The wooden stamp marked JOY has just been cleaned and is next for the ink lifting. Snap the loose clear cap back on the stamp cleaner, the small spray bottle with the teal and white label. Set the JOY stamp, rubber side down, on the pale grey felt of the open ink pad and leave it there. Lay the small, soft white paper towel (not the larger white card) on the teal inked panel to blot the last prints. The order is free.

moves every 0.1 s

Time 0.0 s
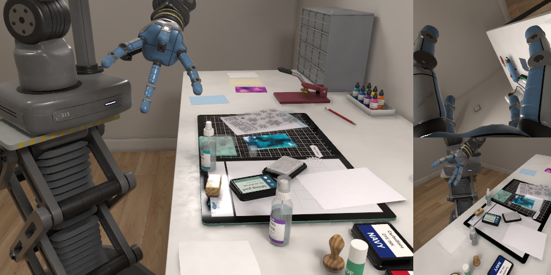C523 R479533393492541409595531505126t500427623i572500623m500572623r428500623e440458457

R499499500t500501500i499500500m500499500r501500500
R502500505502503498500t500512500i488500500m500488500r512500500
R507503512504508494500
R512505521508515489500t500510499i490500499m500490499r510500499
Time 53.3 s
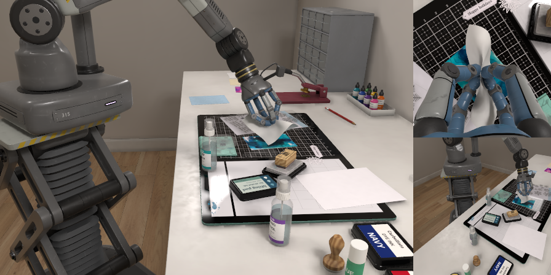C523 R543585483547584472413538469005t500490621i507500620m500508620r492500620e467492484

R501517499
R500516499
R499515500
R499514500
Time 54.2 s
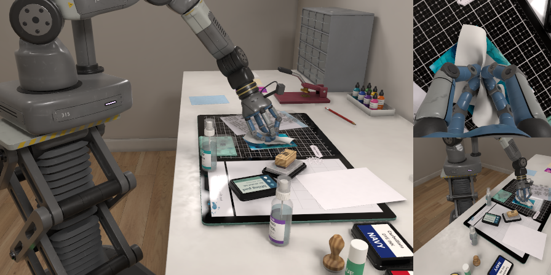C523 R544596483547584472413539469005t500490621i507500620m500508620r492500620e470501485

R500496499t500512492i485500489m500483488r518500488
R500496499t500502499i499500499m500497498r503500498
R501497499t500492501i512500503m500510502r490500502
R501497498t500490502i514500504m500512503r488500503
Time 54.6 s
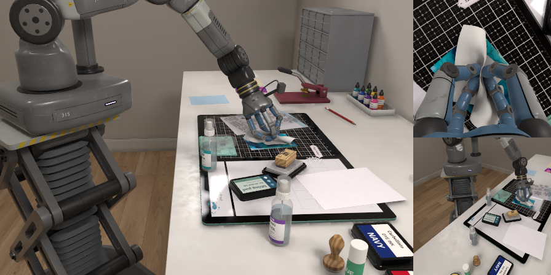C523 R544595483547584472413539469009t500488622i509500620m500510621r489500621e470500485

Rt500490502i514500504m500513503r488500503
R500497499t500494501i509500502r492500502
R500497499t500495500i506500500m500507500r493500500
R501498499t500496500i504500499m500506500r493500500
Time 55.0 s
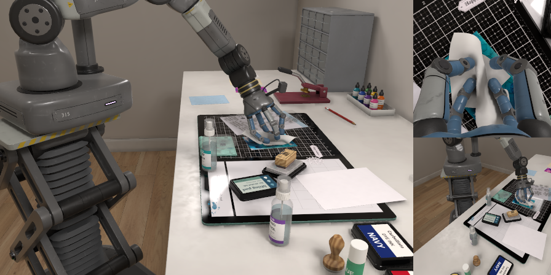C523 R545594482547584472413539469031t500477623i523500624m500522623r479500623e470500484

R501498499t500496500i504500500m500507500r492500500
R500498499t500496500i504500500m500506500r492500500
R500498498t500495500i506500500m500508500r490500501
R501498499t500496500m500507501r490500501
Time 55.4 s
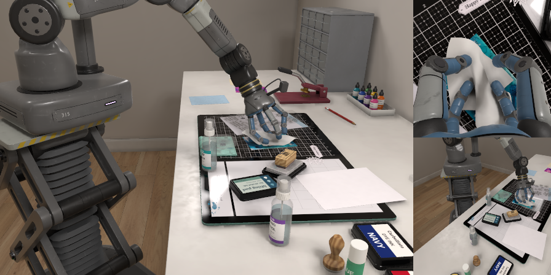C523 R545594482547584472413539469043t500472623i528500623m500528623r472500622e470500484

R501498499t500495500i506500500m500509501r489500501
R500498499t500496500m500508500r490500501
R500497499t500494500i506500500m500510500r488500501
R500489500t500488500i512500500m500518499r480500500
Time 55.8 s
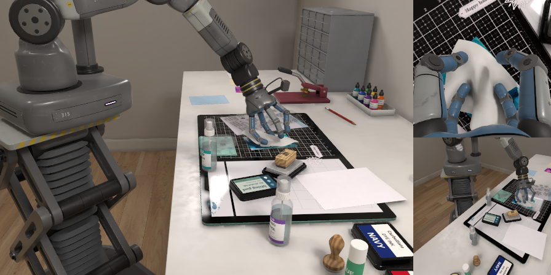C523 R546593481547584472413539469057t500466623i534500623m500536623r465500623e470500484

R498478501m500517499r480500499
R494466503m500506500r492500500
R490458505m500498501r503500500
R485456508m500495501r507500501
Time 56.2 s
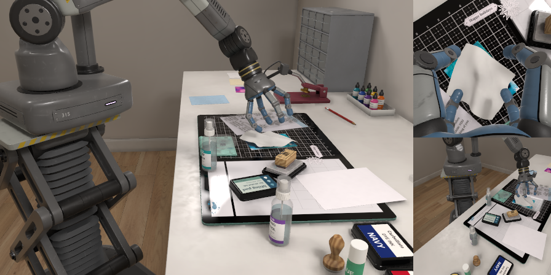C523 R544580483548584472413539469079t500456623i544500623m500548623r450500623e466490483

R482459510500500501500
R484468509
R488477506
R494488503m500499500
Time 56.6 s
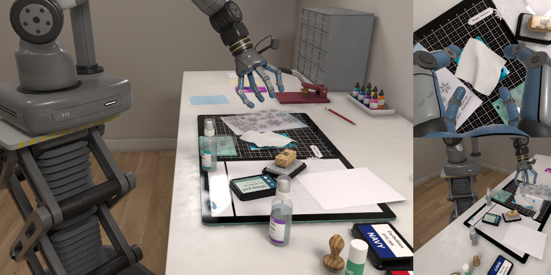C523 R538567486547584472413538469076t500456623i544500623m500545623r455500623e459478484

R497495501
hold
hold
R502508498t500506500i494500500m500494500r506500500
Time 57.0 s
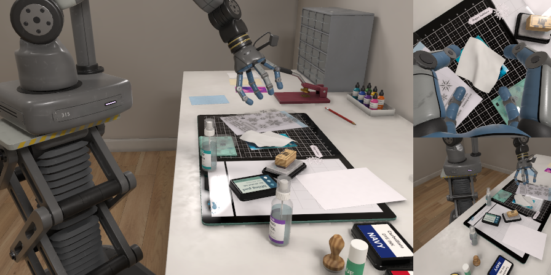C523 R538566486547584472413538469075t500456623i544500623m500544623r455500623e459478484

R506518496t500502500i497500500m500497500r503500500
R511527495t500510498i485500497m500485497r515500497
R513533494t500505500i495500500m500495500r505500500
R512534494t500505500i496500500m500495500r505500500
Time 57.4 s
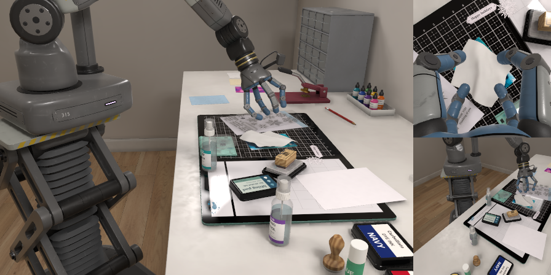C523 R543579484546584472413538469057t500464623i534500622m500535623r465500623e464487484

R510530494501500499500t500504499i494500499m500494499r506500499
R507523496t500514496i480500494m500480494r520500494
R503516498t500504499i494500499m500494499r506500499
R501512499t500496502i506500502m500506502r494500502
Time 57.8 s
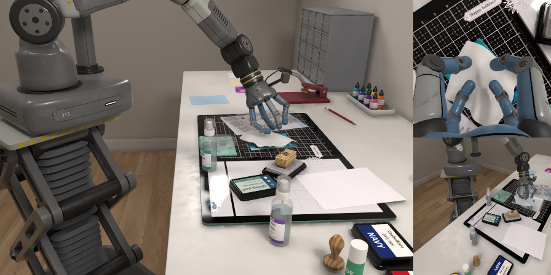C523 R546589483547584473413539469038t500472621i524500620m500524620r476500620e469496484

R500511499
R499511500
R499510500t500496500i506500501m500506501r494500501
R499505500r496500500
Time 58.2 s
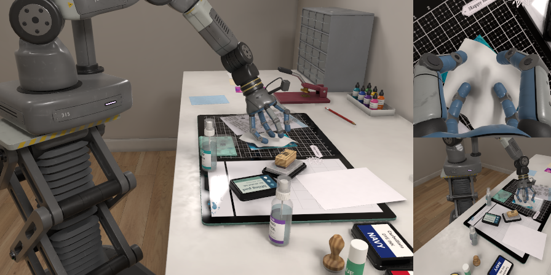C523 R546593483547584473413539469055t500465623i534500623m500533623r467500623e470501484

R500501499t500495500i506500500m500506500r493500500
R501500499m500508500r492500500
R501499498t500495500i505500500m500511501r489500501
Ri504500500m500511501r488500501
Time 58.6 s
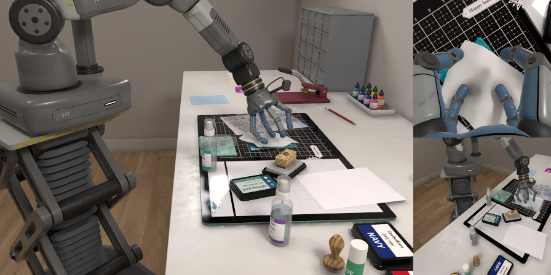C523 R547593482547584473413539469065t500460623i540500623m500537623r463500622e470501484

R500500498t500495500i505500500m500513501r486500501
R500500499t500496500i505500500m500514500r485500500
R500500499t500495500i505500500m500515500r484500500
R500500499t500496500i505500500m500516500r484500500
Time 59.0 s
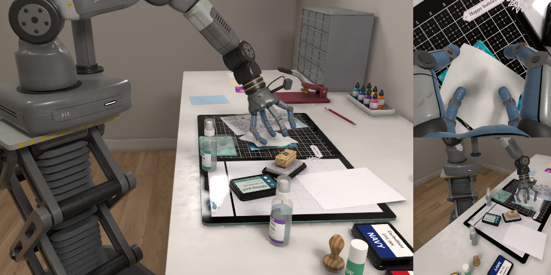C523 R548592482547584473413539469078t500454623i545500623m500545623r455500622e470501483

R500501498m500514500r485500500
R500501499m500513499r487500500
Rr488500500
hold
Rm500507500r491500500
